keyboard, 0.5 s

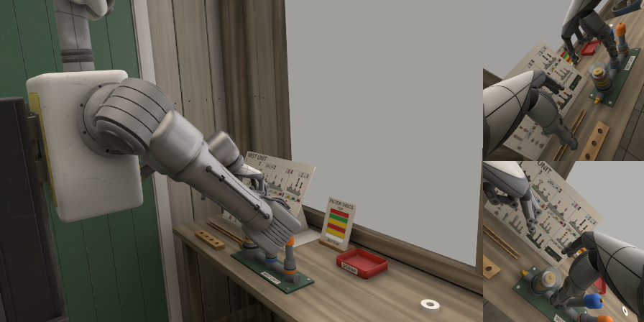R -3 399 1198, 0 100 0, 75 0 66, 91, tips 10 -3 134, 25 104 137, 6 106 135, -11 43 71. L -99 402 1318, 5 100 0, -100 5 -3, 104, tips 9 10 133, 26 -112 135, 6 -113 135, -11 -43 71. Base. Camera 585, -1 21 98, 100 7 0

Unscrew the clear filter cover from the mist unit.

R> f23 s1 e9 x13 thumb 1 7 0 index 0 -6 0 middle 0 -6 0
